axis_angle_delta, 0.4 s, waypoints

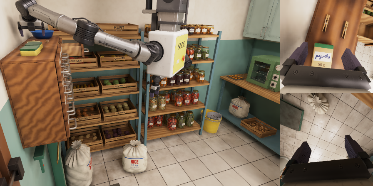R 238 -377 989, 7 2 -100, -9 -100 -2, 94. L 618 541 1634, 53 -36 -76, -56 -83 0, 94. Base. Camera -426 1221 1755, 42 -81 -40, -88 -47 3

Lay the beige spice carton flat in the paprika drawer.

right position: 0.0 0.0 0.0
left position: 0.1 0.2 -1.2; rotation: -0.01 0.60 0.80 0.1; gripper: 8.9
